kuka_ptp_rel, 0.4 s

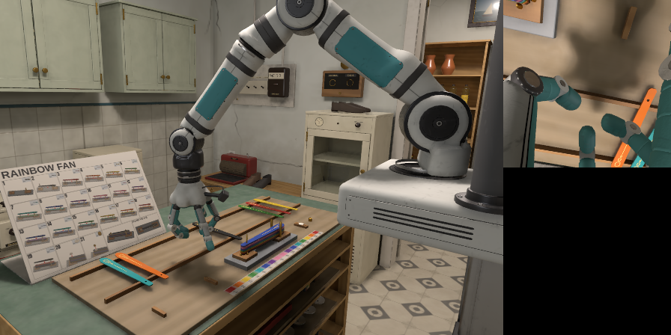R joints -20 44 99 -2 40 -27, 569 182 100, -4 -3 -100, 67 74 -5, 30, tips 0 -23 133, 111 -36 131, 14 19 133, -14 19 133, -113 -37 129. Torso joints 820. Base. Camera -70 803 480, 58 -79 -21, -81 -59 2

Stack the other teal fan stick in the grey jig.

PTP_REL {A1 -5.80, A2 9.72, A3 -17.35, A4 0.54, A5 6.08, A6 -19.64}
